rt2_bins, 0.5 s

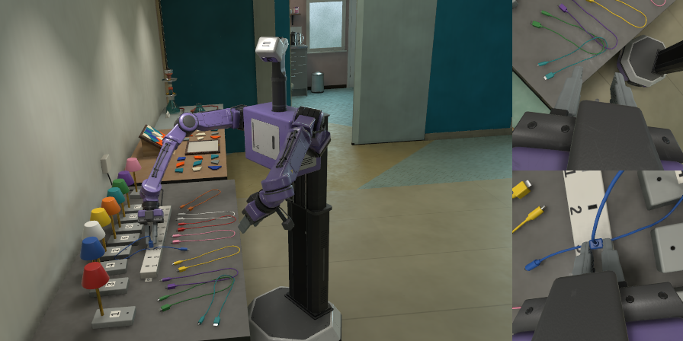R 656 -48 878, 31 52 -80, 86 -50 0, 16. L 525 469 1120, 7 -64 -77, -99 -16 4, 40. Base. Camera 1171 1490 1757, -52 -78 -36, -82 57 -4

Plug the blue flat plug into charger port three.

0 128 129 142 128 128 128 255 133 129 127 128 129 128 146 128 128 128
